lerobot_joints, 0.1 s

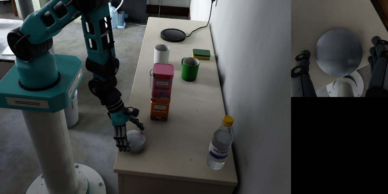R joints 25 46 138 -1 -36 90, 423 -184 42, 49 -22 -85, -42 -91 -1, 103, tips 0 -60 123, 19 58 124, 0 58 124, -19 58 124. Camera 508 -861 784, -5 77 -63, 99 10 4
{"j1.pos": 25.0, "j2.pos": 46.0, "j3.pos": 137.7, "j4.pos": -0.6, "j5.pos": -35.9, "j6.pos": 89.7, "grip.pos": 97, "thumb_x.pos": 0.0, "thumb_y.pos": -59.5, "thumb_z.pos": 123.1, "index_x.pos": 19.3, "index_y.pos": 58.4, "index_z.pos": 123.8, "middle_x.pos": 0.0, "middle_y.pos": 58.4, "middle_z.pos": 123.8, "ring_x.pos": -19.3, "ring_y.pos": 58.4, "ring_z.pos": 123.8}

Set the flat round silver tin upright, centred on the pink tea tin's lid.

{"j1.pos": 25.0, "j2.pos": 48.0, "j3.pos": 136.9, "j4.pos": -0.7, "j5.pos": -37.1, "j6.pos": 89.7, "grip.pos": 94, "thumb_x.pos": 0.0, "thumb_y.pos": -57.5, "thumb_z.pos": 121.1, "index_x.pos": 19.3, "index_y.pos": 55.4, "index_z.pos": 122.8, "middle_x.pos": 0.0, "middle_y.pos": 55.4, "middle_z.pos": 122.8, "ring_x.pos": -19.3, "ring_y.pos": 55.4, "ring_z.pos": 122.8}
